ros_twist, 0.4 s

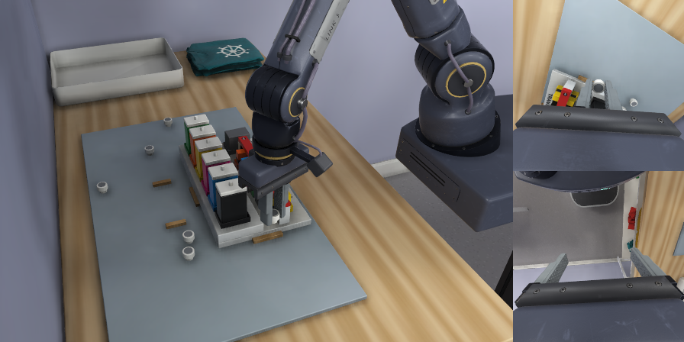R 307 25 381, 0 0 -100, 0 100 0, 110. L -19 583 113, 0 0 -100, -35 93 0, 20. Base. Camera -573 817 644, 76 -28 -59, -35 -94 0

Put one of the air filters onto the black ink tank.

right_twist: {linear: {x: 0.000, y: 0.000, z: 0.000}, angular: {x: 0.00, y: 0.00, z: 0.00}}
right_gripper: {position: 0.110}
left_twist: {linear: {x: 0.155, y: 0.083, z: 0.118}, angular: {x: 0.00, y: 0.00, z: 0.00}}
left_gripper: {position: 0.010}
cmd_vel: {linear: {x: 0.000, y: 0.000}, angular: {z: 0.000}}
